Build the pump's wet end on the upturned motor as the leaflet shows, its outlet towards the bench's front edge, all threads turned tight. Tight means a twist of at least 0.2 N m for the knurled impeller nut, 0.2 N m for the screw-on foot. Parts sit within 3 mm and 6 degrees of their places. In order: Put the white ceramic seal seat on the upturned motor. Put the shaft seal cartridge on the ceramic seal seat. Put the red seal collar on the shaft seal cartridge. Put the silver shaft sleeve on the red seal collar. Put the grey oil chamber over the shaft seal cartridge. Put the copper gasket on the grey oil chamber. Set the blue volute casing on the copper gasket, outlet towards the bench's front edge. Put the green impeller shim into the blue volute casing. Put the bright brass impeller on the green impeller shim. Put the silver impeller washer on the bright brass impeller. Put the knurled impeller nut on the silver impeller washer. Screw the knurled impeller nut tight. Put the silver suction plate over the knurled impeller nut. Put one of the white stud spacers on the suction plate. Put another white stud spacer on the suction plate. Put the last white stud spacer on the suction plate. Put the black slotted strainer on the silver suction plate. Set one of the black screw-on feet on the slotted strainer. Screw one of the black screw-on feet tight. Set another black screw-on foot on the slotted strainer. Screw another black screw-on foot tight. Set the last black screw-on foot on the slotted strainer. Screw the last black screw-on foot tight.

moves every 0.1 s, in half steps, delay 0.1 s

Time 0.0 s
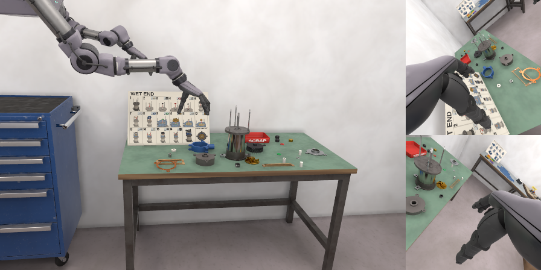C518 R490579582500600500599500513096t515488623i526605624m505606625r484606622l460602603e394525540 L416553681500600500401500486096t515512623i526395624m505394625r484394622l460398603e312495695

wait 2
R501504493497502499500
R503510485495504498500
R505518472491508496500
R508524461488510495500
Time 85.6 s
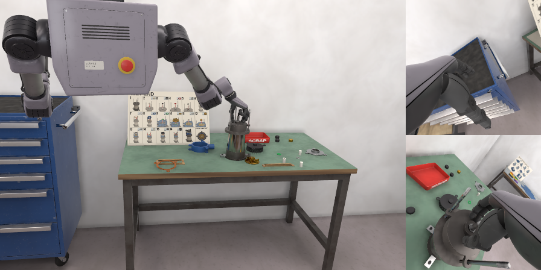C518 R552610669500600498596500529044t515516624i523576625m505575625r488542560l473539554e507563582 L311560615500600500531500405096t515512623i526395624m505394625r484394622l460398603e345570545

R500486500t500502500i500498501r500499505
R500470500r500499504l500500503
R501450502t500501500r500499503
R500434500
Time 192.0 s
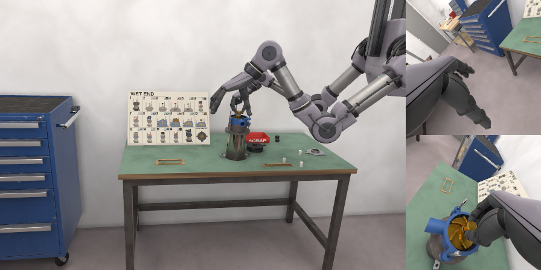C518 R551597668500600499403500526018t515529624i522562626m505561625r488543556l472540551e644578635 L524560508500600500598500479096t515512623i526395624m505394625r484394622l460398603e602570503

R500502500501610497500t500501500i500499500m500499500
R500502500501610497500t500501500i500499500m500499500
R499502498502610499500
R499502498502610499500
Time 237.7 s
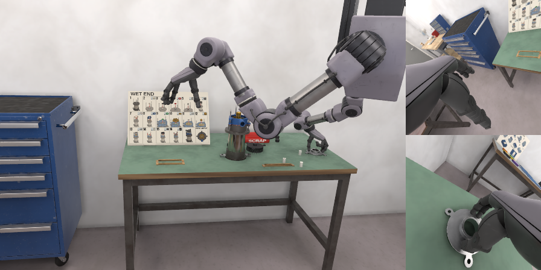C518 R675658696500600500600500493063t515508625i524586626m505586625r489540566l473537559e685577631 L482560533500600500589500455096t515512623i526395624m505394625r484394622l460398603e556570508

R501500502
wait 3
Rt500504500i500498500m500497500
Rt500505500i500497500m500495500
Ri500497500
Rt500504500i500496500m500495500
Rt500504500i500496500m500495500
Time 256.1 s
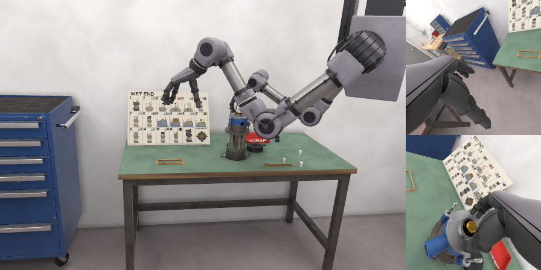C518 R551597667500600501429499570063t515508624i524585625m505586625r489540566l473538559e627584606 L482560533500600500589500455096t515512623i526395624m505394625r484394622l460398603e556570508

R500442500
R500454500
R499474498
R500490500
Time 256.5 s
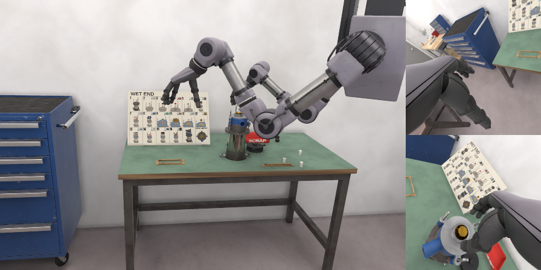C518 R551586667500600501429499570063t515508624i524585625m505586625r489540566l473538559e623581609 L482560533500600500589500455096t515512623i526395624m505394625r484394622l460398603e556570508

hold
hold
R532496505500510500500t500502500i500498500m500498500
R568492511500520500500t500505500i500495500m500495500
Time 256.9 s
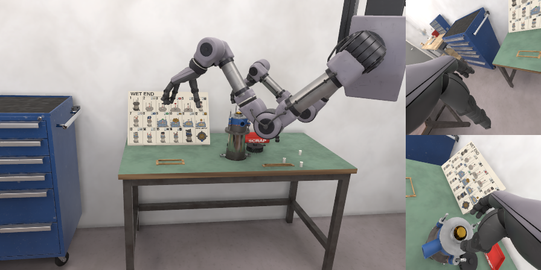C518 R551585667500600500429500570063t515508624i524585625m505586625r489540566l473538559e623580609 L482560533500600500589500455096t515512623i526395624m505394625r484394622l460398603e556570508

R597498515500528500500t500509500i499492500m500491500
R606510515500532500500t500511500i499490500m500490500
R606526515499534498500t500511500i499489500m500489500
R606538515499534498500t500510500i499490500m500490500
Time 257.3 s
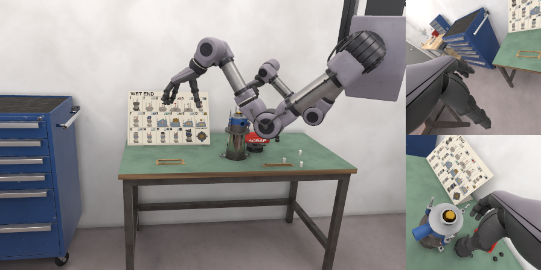C518 R568585670499600501442499581047t515516624i523578625m505578625r489540566l473538559e636585613 L482560533500600500589500455096t515512623i526395624m505394625r484394622l460398603e556570508

R603548514499532498500t500503500i500495500m500495500
R599556514500528500500t500503500i500497500m500496500
R594562513500526500500i500498499m500498499
R592568514500524500500t501510498i499494499m500494498r500500498l500500499
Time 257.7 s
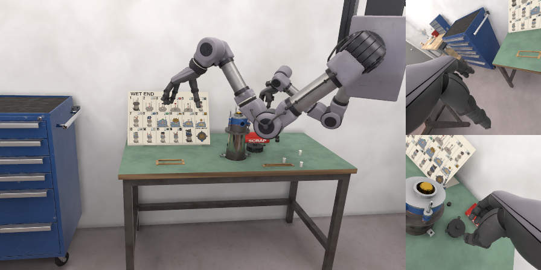C518 R589594673500600501462499592030t515524624i522569625m505569625r489540566l473538559e660588616 L482560533500600500589500455096t515512623i526395624m505394625r484394622l460398603e556570508

R588572511500522500500t500502500i500499500m500499500r500499500l500500501
R588576511499522498500t500505499i500498500m500498500r500500499l500500499
R584574511499520498500t499497501i500502501m500503501r500500501l500500501
R584576511500518500500
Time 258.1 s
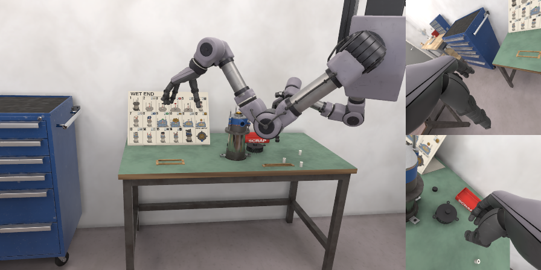C518 R608608676500600500478500597022t516529624i522566625m505565625r489540566l473538559e685584619 L482560533500600500589500455096t515512623i526395624m505394625r484394622l460398603e556570508

R585574510500516500500i500502500
R588576511500516500500
R585570510500514500500
R588572511500514500500
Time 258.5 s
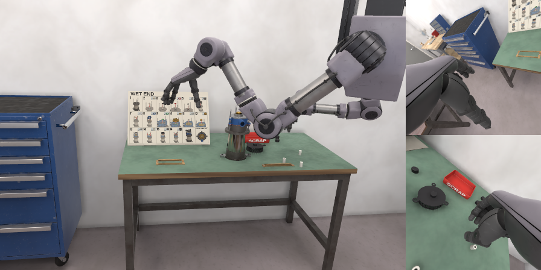C518 R625624678500600500490500599026t515527624i522567625m505568625r489540566l473538560e703575620 L482560533500600500589500455096t515512623i526395624m505394625r484394622l460398603e556570508

R591568512500514500500
R590566510500514500500
R573558508500510500500
R551548506500508500500
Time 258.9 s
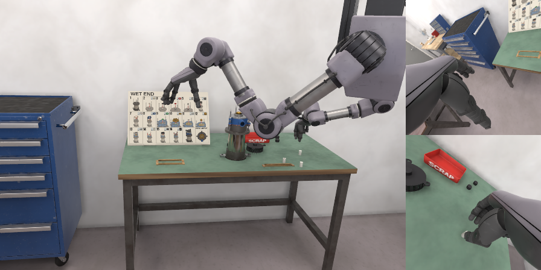C518 R644638681500600500500500600026t515527625i522568625m505568625r489540566l473538560e715567620 L482560533500600500589500455096t515512623i526395624m505394625r484394622l460398603e556570508

R525528504
R510510501
hold
hold
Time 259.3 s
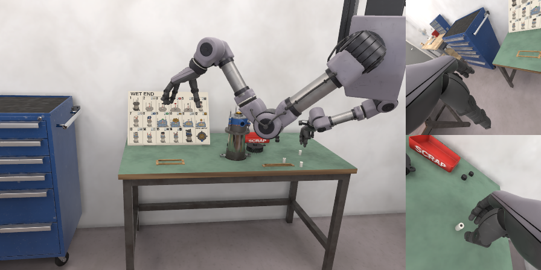C518 R651645682500600500503500600026t515527625i522568625m505568625r489540566l473538560e717566618 L482560533500600500589500455096t515512623i526395624m505394625r484394622l460398603e556570508

R497500499500502500500
hold
R496512505
R489532513
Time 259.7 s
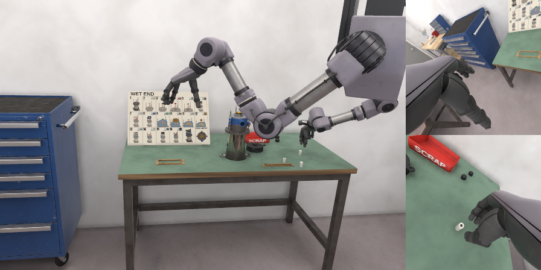C518 R650645681500600500504500600026t515527625i522568625m505568625r489540566l473538560e716566618 L482560533500600500589500455096t515512623i526395624m505394625r484394622l460398603e556570508

R484546516
R485548510
R494542506
R499532503
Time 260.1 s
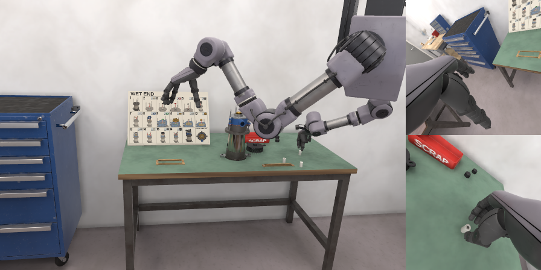C518 R648653684500600500504500600026t515527625i522568625m505568625r489540566l473538560e709574614 L482560533500600500589500455096t515512623i526395624m505394625r484394622l460398603e556570508

R501520502
hold
R500502500
hold
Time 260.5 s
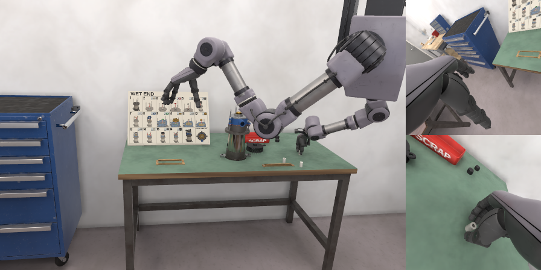C518 R648657684500600500504500600026t515527625i522568625m505568625r489540566l473538560e706577612 L482560533500600500589500455096t515512623i526395624m505394625r484394622l460398603e556570508

hold
Rt500504500i500497500m500497500
Rt500506500i500496500m500495500
Ri500496500
Rt500505500i500496500m500495500
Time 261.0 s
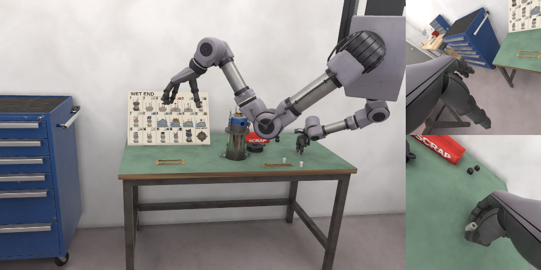C518 R648657684500600500504500600021t515530625i522565625m505565625r489540566l473538560e706577612 L482560533500600500589500455096t515512623i526395624m505394625r484394622l460398603e556570508

Rt500505500i500496500m500495500
Rt500505500i500496500m500495500
Rt500503500i500496500m500498500
Rt500500499i500495500m500501500
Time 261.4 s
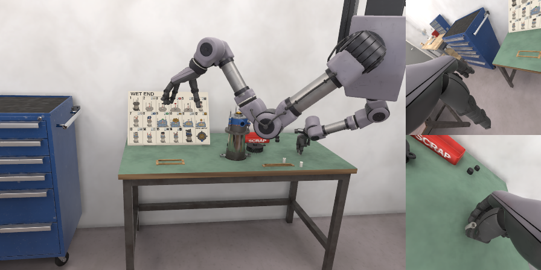C518 R648657684500600500504500600011t515535625i522561625m505560626r489540566l473538560e706577612 L482560533500600500589500455096t515512623i526395624m505394625r484394622l460398603e556570508

Rt500505499i500499500m500498499
Rt501510497i500498499m500495498r500500498l500500498
Rt501511497r500500497
Ri500497498l500500497
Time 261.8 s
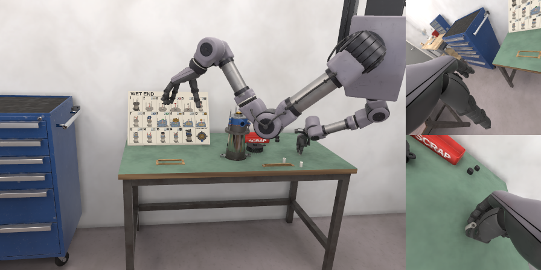C518 R648657684500600500504500600010t515535625i522560626m505560625r489540566l473538560e706577612 L482560533500600500589500455096t515512623i526395624m505394625r484394622l460398603e556570508

Ri500496498r500500497
Rm500495498r500500497l500500498
Rl500500498
Rr500500497l500500498
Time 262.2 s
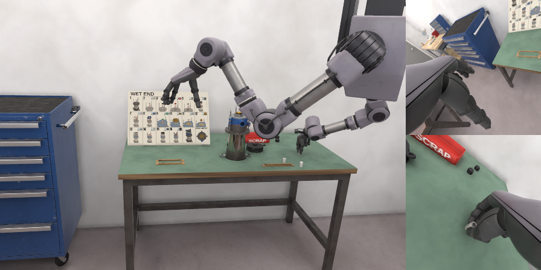C518 R648657684500600500504500600009t515536624i522560625m505560626r489540562l473538556e706577612 L482560533500600500589500455096t515512623i526395624m505394625r484394622l460398603e556570508

Rl500500498
R500494500t501509497i500495499m500494498r500501497l500501498
R500486500l500501498
R496472502r500501498l500501498
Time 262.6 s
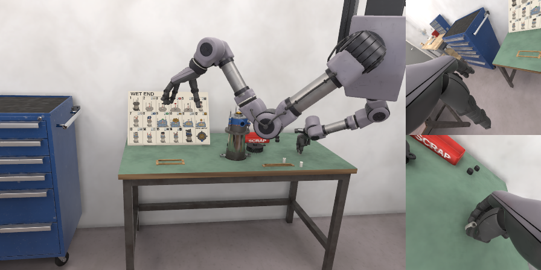C518 R648657684500600500504500600009t515536624i522560625m505560626r488541558l473538554e706577612 L482560533500600500589500455096t515512623i526395624m505394625r484394622l460398603e556570508

R491456500500498500500t501510497r500501498l500501498
R470444503
R441440505500496500500m500494497r500501499l500501499
R415438508t501511496l500501499
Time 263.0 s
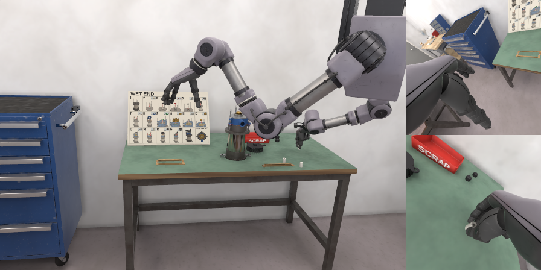C518 R644647685500600500503500600009t515536624i522560625m505559626r488542556l472539551e709574616 L483560533500600500589500455096t515512623i526395624m505394625r484394622l460398603e556570508

R404438507500498500500i500495498r500501500
R405438506
R407436505
R407432505
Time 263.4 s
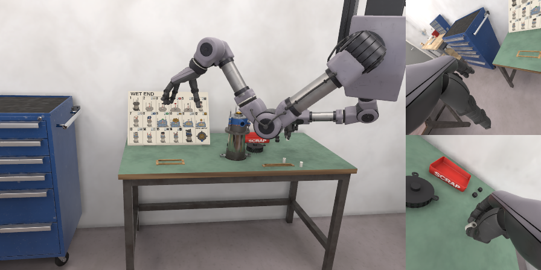C518 R625635686500600500502500600008t515536624i522560625m505559625r488543556l472540551e697580617 L482560533500600500589500455096t515512623i526395624m505394625r484394622l460398603e556570508

R410432506500502500500
R412428505500504500500
R413426504500506500500
R417426502500506500500
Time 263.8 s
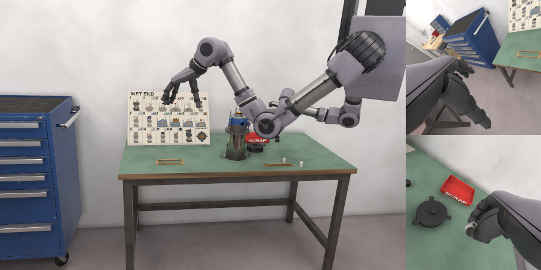C518 R607620687500600500504500600008t515536624i522560625m505559625r488543556l472540551e677586618 L482560533500600500589500455096t515512623i526395624m505394625r484394622l460398603e556570508

R416424500500506500500
R418424499500506500500
R418422499500506500500
R418424499500506500500
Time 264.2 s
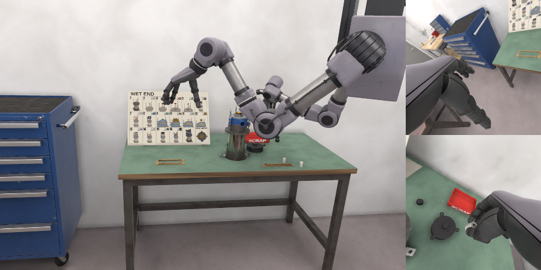C518 R590604687499600500508500600008t515536624i522560625m505559625r488543556l472540551e653587618 L482560533500600500589500455096t515512623i526395624m505394625r484394622l460398603e556570508

R418426497500506500500
R416428496502506499500
R412430493
R406442490500500500500
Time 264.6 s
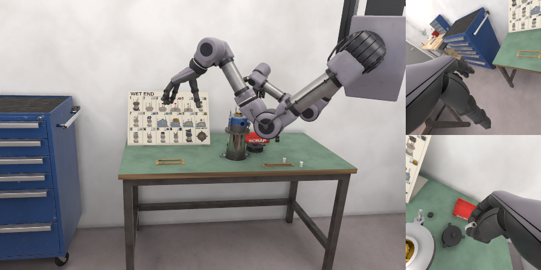C518 R573589686500600501512499599008t515536624i522560625m505559625r488543556l472540551e629581617 L482560533500600500589500455096t515512623i526395624m505394625r484394622l460398603e556570508

R401456486500494500500
R408478486500490500500
R422498486500486500500
R451512490500488500500
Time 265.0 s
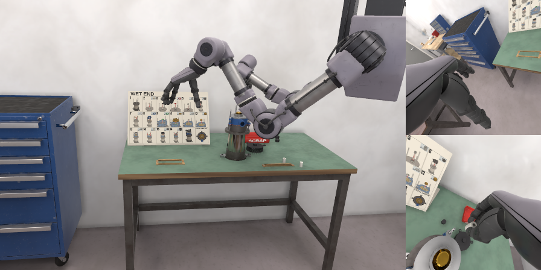C518 R551582683500600500506500600008t515536624i522560625m505559625r488543556l472540551e608569614 L482560533500600500589500455096t515512623i526395624m505394625r484394622l460398603e556570508

R478510494
hold
hold
hold
R503512501
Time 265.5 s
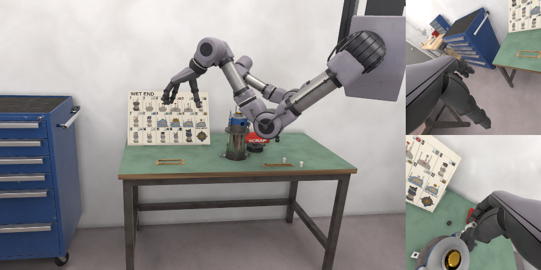C518 R549583682500600500503500600008t515536624i522560625m505559625r488543556l472540551e607568613 L482560533500600500589500455096t515512623i526395624m505394625r484394622l460398603e556570508

R503522501
R502526499
R500522500
R500524500t500510497m500493497
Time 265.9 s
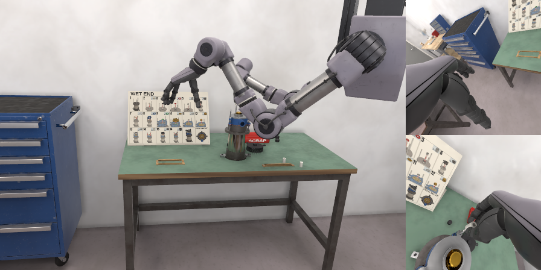C518 R549586682500600500504500600008t515536624i522560625m505559625r488543556l472540551e608569612 L482560533500600500589500455096t515512623i526395624m505394625r484394622l460398603e556570508

R500528500
R500536500
R500540500
R500536500
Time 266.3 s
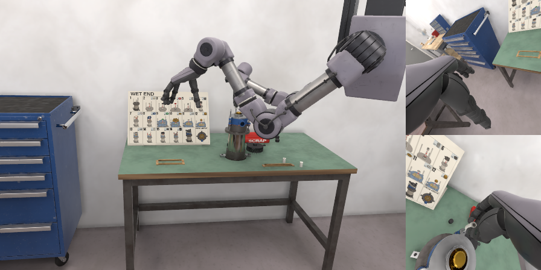C518 R549592682500600500504500600008t515536624i522559625m505559625r488543556l472540551e610571611 L482560533500600500589500455096t515512623i526395624m505394625r484394622l460398603e556570508

R500526500
R500512500
R500504500
hold
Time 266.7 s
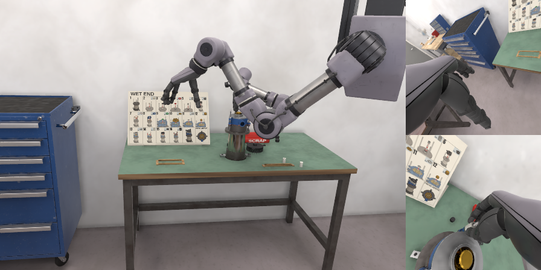C518 R549597682500600500504500600008t515536624i522559625m505559625r488543556l472540551e611572611 L482560533500600500589500455096t515512623i526395624m505394625r484394622l460398603e556570508

hold
hold
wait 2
R501502497
hold
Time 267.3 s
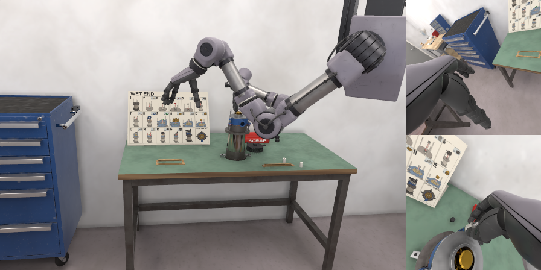C518 R549598682500600500504500600008t515536624i522559625m505559625r488543556l472540551e611573611 L482560533500600500589500455096t515512623i526395624m505394625r484394622l460398603e556570508

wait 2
Rt500506499i500498500m500497499
Rt500501500i500499500m500499500
Rt500499500i500501500m500501500
hold
R500502500t500499500i500501500m500501500
Ri500502500m500501500
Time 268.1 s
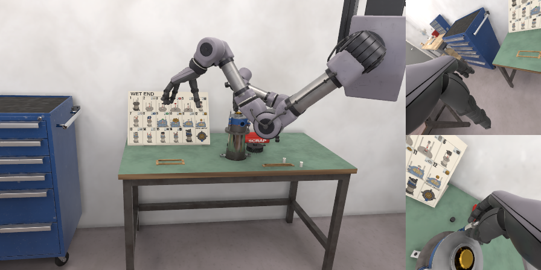C518 R549598682500600500504500600012t515534625i522561625m505560625r488543556l472540551e611573610 L482560533500600500589500455096t515512623i526395624m505394625r484394622l460398603e556570508

Rt500495500i501505500m500505500
Rt500494500i501506500m500506500r500498504l500499504
Ri500504500m500504500r500497506l501497505
Rt500498500i500501500m500501500r500497507l501498506
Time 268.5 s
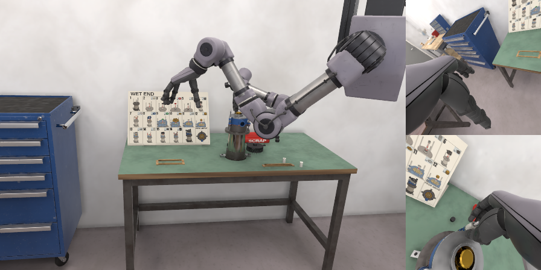C518 R549598682500600500503500600019t515530625i522565625m505565625r488543557l472540551e611573610 L482560533500600500589500455096t515512623i526395624m505394625r484394622l460398603e556570508

R500492500r500499506l500499505
R500482500r500500504
R500466500l500500502
R500454500r500500501l500500501
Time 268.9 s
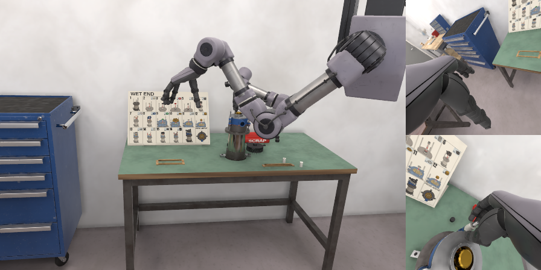C518 R549596682500600500504500600023t514528625i522566625m505566625r489540565l473538558e611572611 L482560533500600500589500455096t515512623i526395624m505394625r484394622l460398603e556570508

R500450500r500500501
R500456500
R500468500
hold
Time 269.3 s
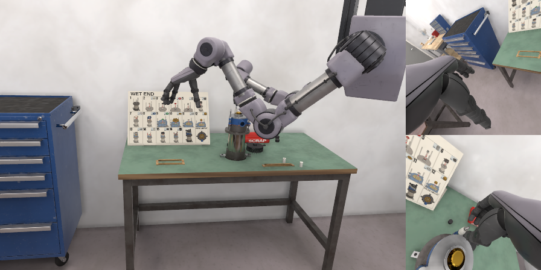C518 R549587682500600500503500600023t514528625i522566625m505566625r489540566l473538559e609570612 L482560533500600500589500455096t515512623i526395624m505394625r484394622l460398603e556570508

hold
hold
hold
R525490504500490500500t501498500i500501501m500502500
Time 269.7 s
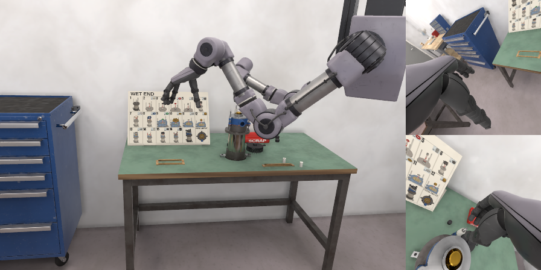C518 R549585682500600500504500600023t514528625i522566625m505566625r489540566l473538559e608569612 L482560533500600500589500455096t515512623i526395624m505394625r484394622l460398603e556570508

R552484508500478500500
R575496509500468500500t500498500i500501500
R580512504500464500500
R576528497500462500500
